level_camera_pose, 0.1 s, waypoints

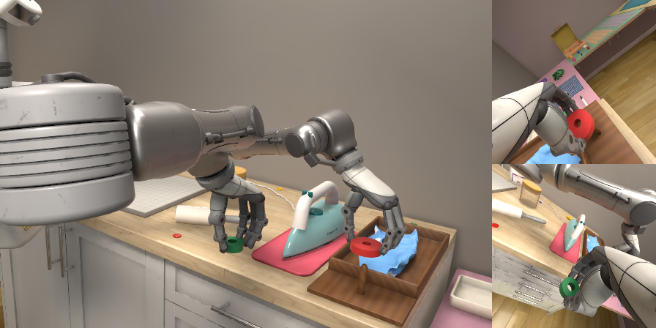R -5 338 739, 1 100 1, 70 -1 72, 32, tips 14 25 134, 25 74 135, 7 73 135, -11 67 132. L 260 350 791, 1 100 -1, -82 2 58, 53, tips 13 -15 134, 26 -84 136, 7 -83 136, -11 -76 131. Base. Camera 471, 1 25 97, 100 -5 0
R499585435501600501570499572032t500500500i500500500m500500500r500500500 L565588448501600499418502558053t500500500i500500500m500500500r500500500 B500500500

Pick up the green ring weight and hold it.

R499585435501600501570499572017t502525493i498484495m500492497r500501500 L565592445501600499418502557037t502479497i498513498m499507498r500499500
